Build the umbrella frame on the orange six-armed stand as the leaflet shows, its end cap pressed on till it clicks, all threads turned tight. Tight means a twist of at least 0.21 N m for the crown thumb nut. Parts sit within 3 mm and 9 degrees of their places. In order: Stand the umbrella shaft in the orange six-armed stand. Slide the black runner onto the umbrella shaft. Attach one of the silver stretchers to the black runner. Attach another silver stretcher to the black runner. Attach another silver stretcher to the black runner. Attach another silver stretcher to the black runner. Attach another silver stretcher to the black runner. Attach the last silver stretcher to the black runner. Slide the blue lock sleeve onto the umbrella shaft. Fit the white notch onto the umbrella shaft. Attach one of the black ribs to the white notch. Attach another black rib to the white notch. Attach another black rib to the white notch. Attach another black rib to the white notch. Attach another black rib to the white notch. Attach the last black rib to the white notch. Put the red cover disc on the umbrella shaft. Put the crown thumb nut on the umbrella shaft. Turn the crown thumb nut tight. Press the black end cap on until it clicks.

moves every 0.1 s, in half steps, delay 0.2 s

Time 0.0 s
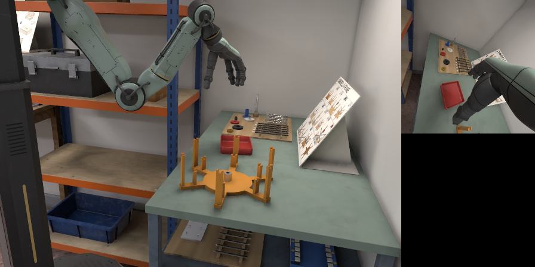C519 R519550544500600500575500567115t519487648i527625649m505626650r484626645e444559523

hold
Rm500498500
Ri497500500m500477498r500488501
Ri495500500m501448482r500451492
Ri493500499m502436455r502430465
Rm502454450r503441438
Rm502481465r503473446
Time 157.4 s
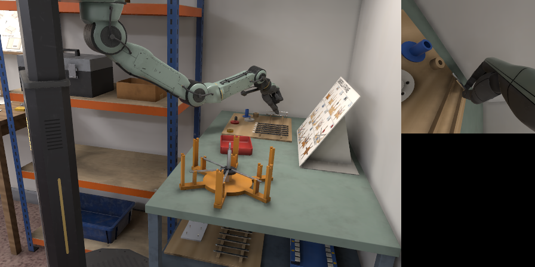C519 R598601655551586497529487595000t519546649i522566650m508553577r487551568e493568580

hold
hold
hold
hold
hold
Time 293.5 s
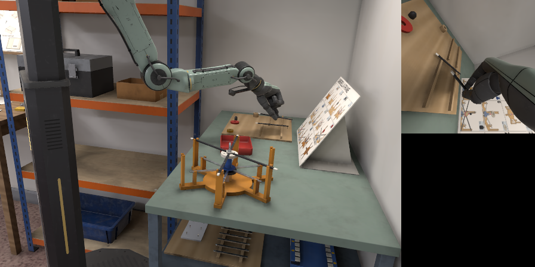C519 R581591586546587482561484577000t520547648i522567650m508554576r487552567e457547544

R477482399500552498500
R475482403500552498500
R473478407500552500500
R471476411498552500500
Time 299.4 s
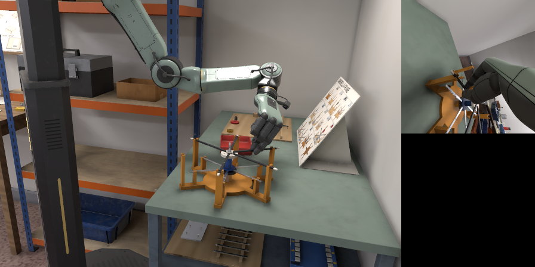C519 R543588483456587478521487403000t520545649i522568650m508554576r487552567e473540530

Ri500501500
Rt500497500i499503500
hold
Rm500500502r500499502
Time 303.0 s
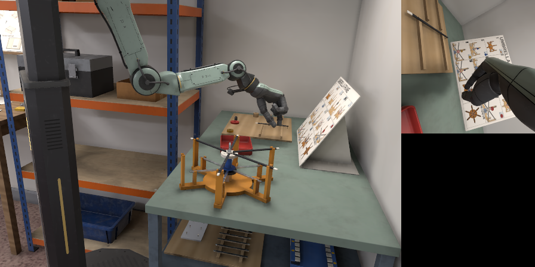C519 R578592568535586464584489553000t519543648i522569650m508553590r486549579e453549543

R521516611502450496500
R516514619500450494500
R512512616500452494500
R509510606500458494500
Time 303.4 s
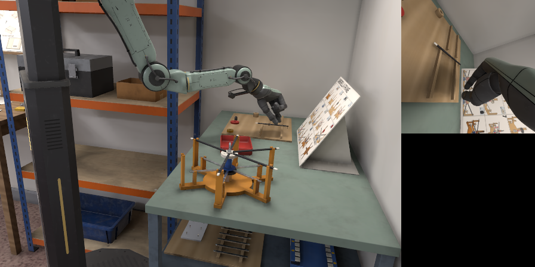C519 R583595593548585479557487581000t519543648i522569650m508553590r486549579e461545548

R505512592500464494500
R502516576500472494500
R498520552500480494500
R497524530
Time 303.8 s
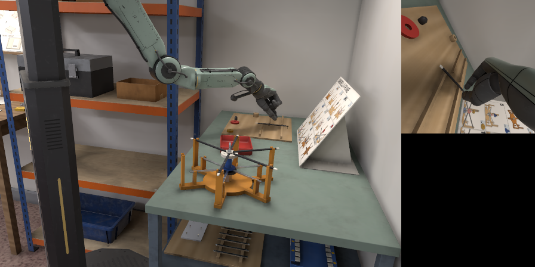C519 R585598613556583491535487593000t519543648i522569650m508553590r486549579e468541553

R500520512502496500500
hold
R500502500
R500500500
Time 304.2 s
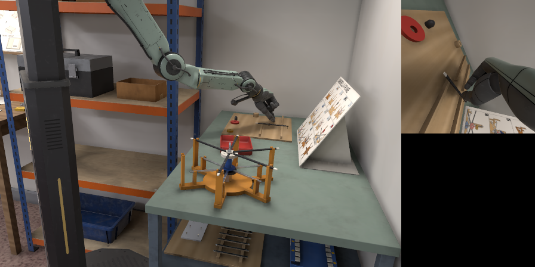C519 R585602619558581495528486595000t519543648i522569650m508553590r486549579e471538556

hold
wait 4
R502514500
R504530500498500498500
R504532500
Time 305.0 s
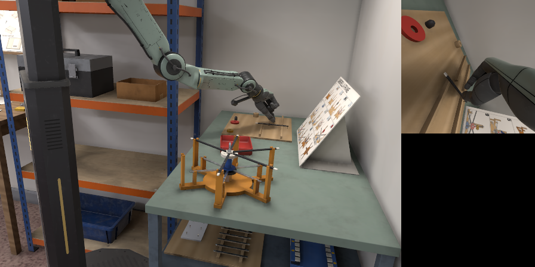C519 R585602619558581495528486595000t519543648i522569650m508553590r486549579e472538556

R500526500
R498514500
hold
hold
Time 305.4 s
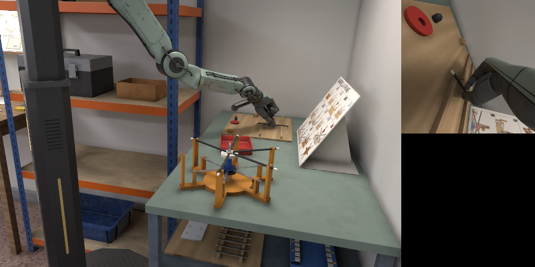C519 R586609619558581494528487595000t519543648i522569650m508553590r486549579e474536557

R500500500
Rt500501500i500499500
Rt500504500i500496500
hold
Rt500504500i500495500
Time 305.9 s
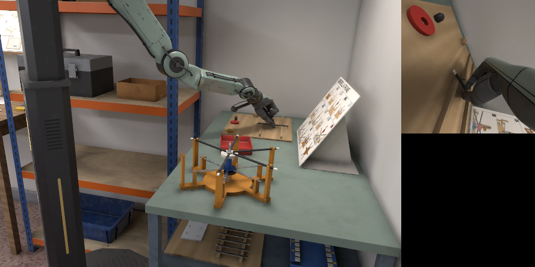C519 R586609619558581494528487595000t519543648i522569650m508553590r486549579e474536557

Rt501503499i501496499m500500499
Rt502508497i502492496m500500496r500500497
Rt502512496i502488495r500500496
Rm500500496
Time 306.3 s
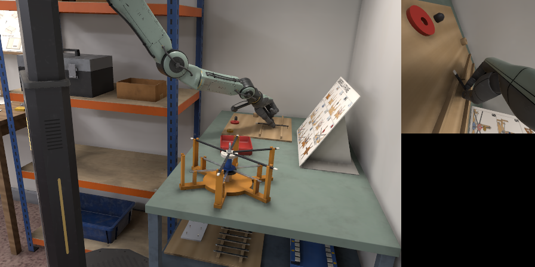C519 R586609619559581494528487595000t519545649i522567651m508553589r486549579e474536557

Rm500500496r500500497
Rm500500496r500500497
Rm500500496r500500497
R500494500t502512496m500500496r500501497
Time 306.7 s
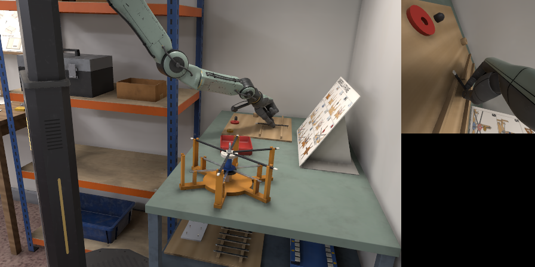C519 R586609619558581494528487595000t519546648i522566650m508553584r486549575e474536557

R500488500r500501497
R500480500m500500497r500501497
R500476500m500500497r500501497
R500474500
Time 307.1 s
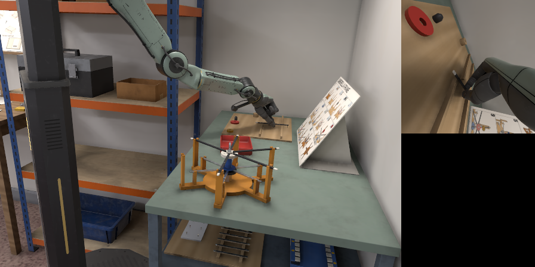C519 R586607619558581494528487595000t519546648i522566650m508553579r486550571e473537557

R500474500
R500480500m500501499r500501499
R500486500
hold
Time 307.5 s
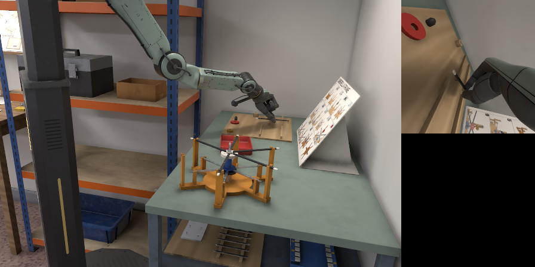C519 R586601619559581494528487595000t519546648i522566650m508553577r486550568e471538556

R500498500
hold
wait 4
R500484500
R500468500
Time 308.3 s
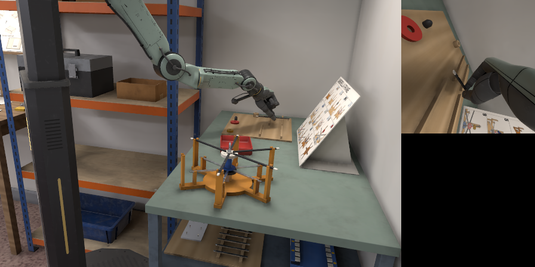C519 R586600619558581494528487595000t519546648i522566650m508554576r486551568e471538556

R500462500
R500466500
R500472500
R500482500
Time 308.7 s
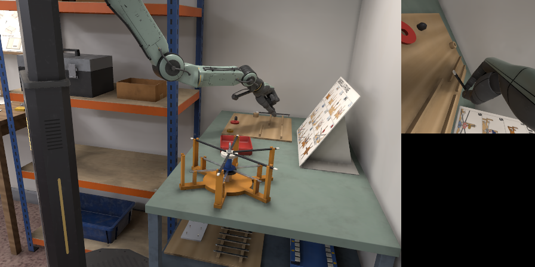C519 R586594619559581494528487595000t519546648i522566650m508554576r486551568e470539556

hold
R500498500
hold
hold
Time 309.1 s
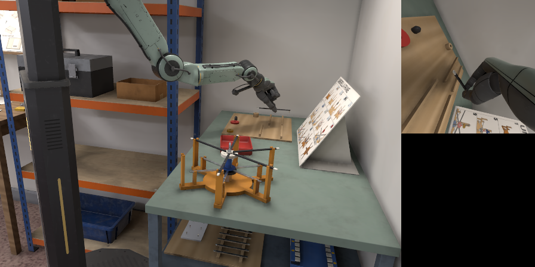C519 R586590619558581494528487595000t519546648i522566650m508554576r486551568e470539556

hold
B494500500
B483500499
B471500499
B461500500
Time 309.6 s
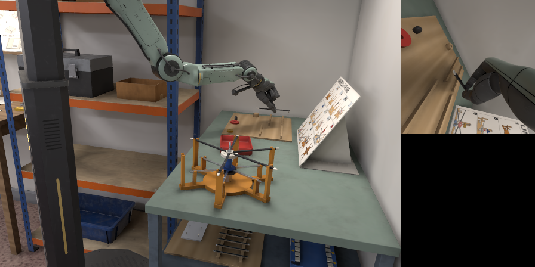C519 R584591617558581494528487595000t519546648i522566650m508554576r486551568e467539554

B453500499
B448500499
B446500498
B446500498
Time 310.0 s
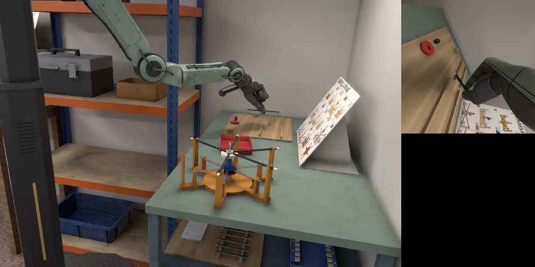C519 R566590606558581494528487595000t519546648i522566650m508554576r486551568e450539544

B449500498
B455500498
B464500499
B475500499
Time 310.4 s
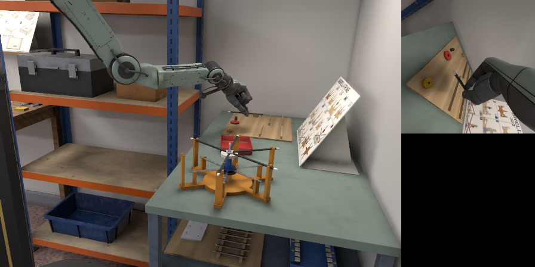C519 R549590596559581494529487595000t519546648i522566650m508554576r486551568e434539535

B487500500
hold
hold
hold
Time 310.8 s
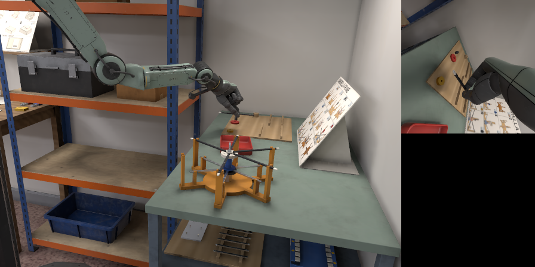C519 R540590591559581494529486595000t519546648i522566650m508554576r486551568e424539529

hold
hold
R493490478500496500500
R487484452502494500500
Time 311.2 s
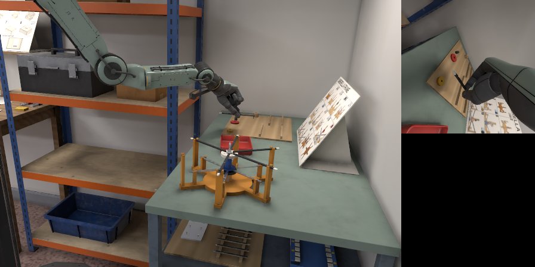C519 R541590591558581494529487595000t519546648i522566650m508554576r486551568e424539529

R478480423502492498500
R469480403502490498500
R461480389502492498500
R458482383500494498500
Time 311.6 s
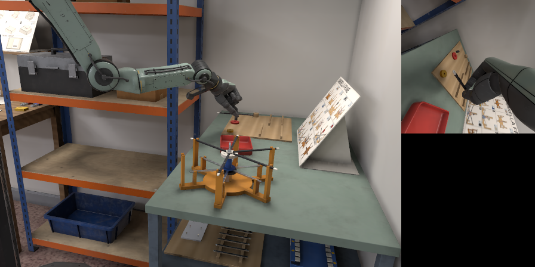C519 R536586576560580498523485596000t519546648i522566650m508554576r486551568e417545520

R456482385498494498500
R456478385498496498500
R456474385498496498500
R456470385498494498500
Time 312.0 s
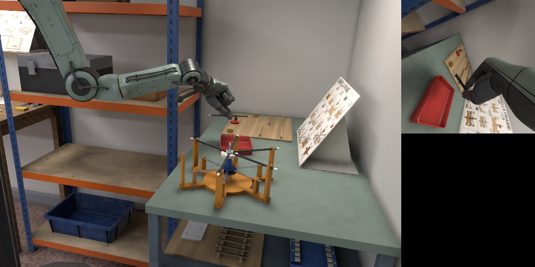C519 R526581550562579501518484597000t519546648i522566650m508554576r486551568e404550510

R457464387498492500500
R461460387498492502500
R466458385498488502500
R468456383498486504500
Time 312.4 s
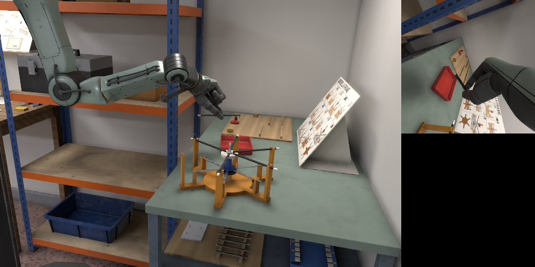C519 R516573526563578504512485598000t519546648i522566650m508554576r486551568e398552504

R470458383498484504500
R472462381498480506500
R474472381498478506500
R478484385498478506500
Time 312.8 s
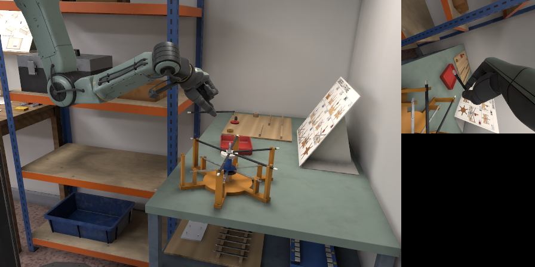C519 R509565504561578511502485599000t519546648i522566650m508554576r486551568e401551498

R481504399498478506500
R485522413498480506500
R490546434498484506500
R491562452498488506500
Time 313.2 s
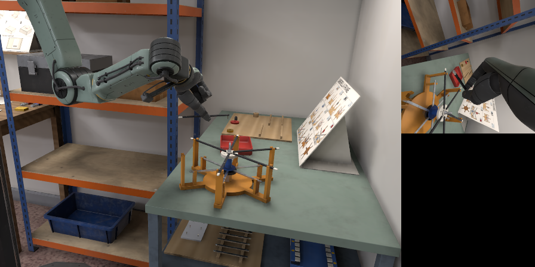C519 R503565478555580521484486598000t519546648i522566650m508554576r486551568e412544482

R495568470498492504500
R498562484
R498552494
R498536500
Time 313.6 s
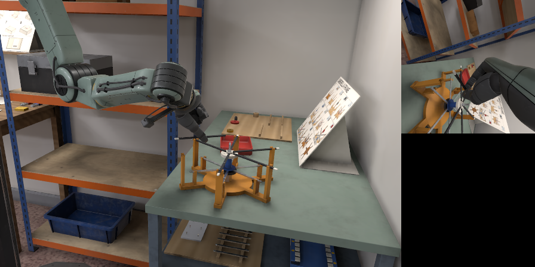C519 R502579471552582525477485596000t519546648i522566650m508554576r486551568e415542478

R498518500
hold
R500500500498500500500
hold
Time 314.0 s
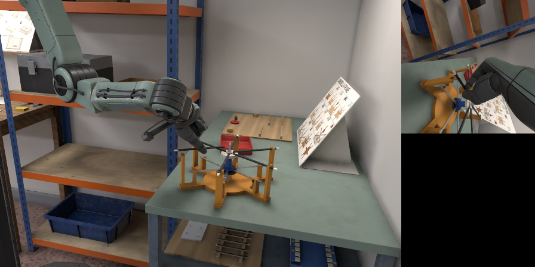C519 R502584471552582524478486596000t519546648i522566650m508554576r486551568e414542478

hold
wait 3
R502502500500502500500
R502504500500504502500
R502506500502506502500
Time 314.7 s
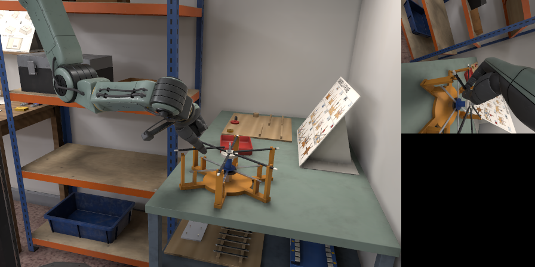C519 R502584471552582524477486596000t519546648i522566650m508554576r486551568e414542479

R502506500502506500500
R502504500
R502502500
R500504500
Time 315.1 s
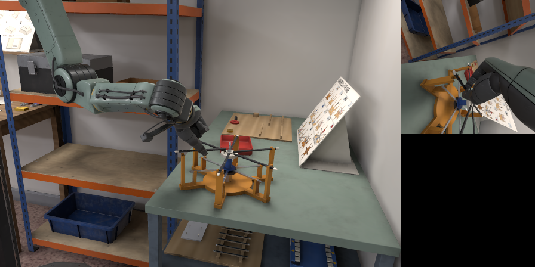C519 R503585471552582522481485597000t519546648i522566650m508554576r486551568e413543479

R500504500
R500504500
R500504500
hold
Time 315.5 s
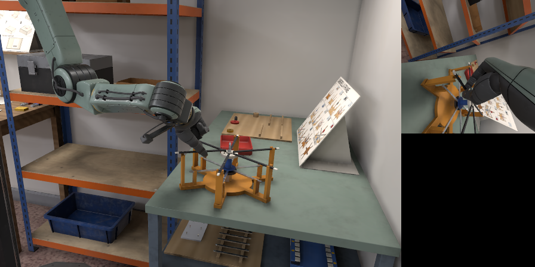C519 R503586471552582522482485597000t519546648i522566650m508554576r486551568e413543479

hold
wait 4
R500504500
R500508500
R500508500
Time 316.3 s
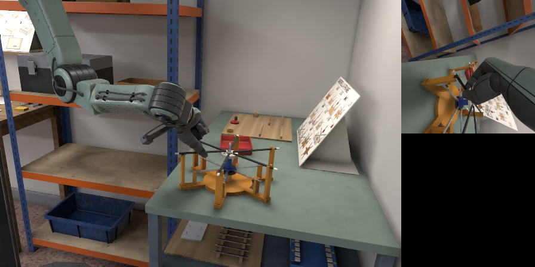C519 R503587471552582522482485597000t519546648i522566650m508554576r486551568e413543479

R500504500
R498502500
hold
hold
